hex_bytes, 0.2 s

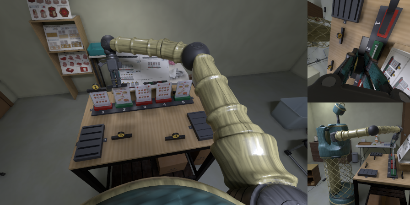R -230 474 657, 9 92 -39, -14 40 91, 15. Base. Head -19 44. Camera 673, 0 69 72, 100 0 0

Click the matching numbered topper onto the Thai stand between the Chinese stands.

7548D177181F7FF7F8FF1800800800800800
